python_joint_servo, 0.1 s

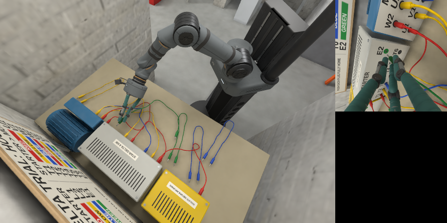R joints -55 73 53 94 -74 -54 -95, 715 171 135, 60 56 -57, 39 -83 -41, 16. Torso joints 816. Base. Camera 586 518 831, -13 -43 -90, -97 25 3
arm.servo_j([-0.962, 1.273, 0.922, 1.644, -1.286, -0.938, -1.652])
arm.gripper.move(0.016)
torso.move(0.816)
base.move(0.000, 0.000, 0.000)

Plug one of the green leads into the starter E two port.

arm.servo_j([-0.984, 1.277, 0.961, 1.590, -1.288, -0.921, -1.635])
arm.gripper.move(0.000)
torso.move(0.818)
